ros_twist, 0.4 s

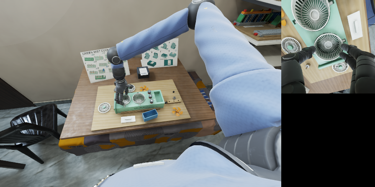R 664 -58 924, 0 0 -100, -80 60 0, 76, tips 0 -50 176, 15 49 178, -15 49 178. Base. Head -18 50. Camera 130 -28 1588, 61 -19 -77, -30 -95 0

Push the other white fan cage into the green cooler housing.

twist: {linear: {x: -0.001, y: 0.001, z: -0.027}, angular: {x: 0.00, y: 0.00, z: 0.00}}
gripper: {position: 0.079}
thumb: {thumb_x: 0.000, thumb_y: 0.000, thumb_z: 0.000}
index: {index_x: 0.000, index_y: 0.002, index_z: -0.001}
middle: {middle_x: 0.000, middle_y: 0.000, middle_z: 0.000}
cmd_vel: {linear: {x: 0.000, y: 0.000}, angular: {z: 0.000}}
head: {pan: 0.00, tilt: 0.00}
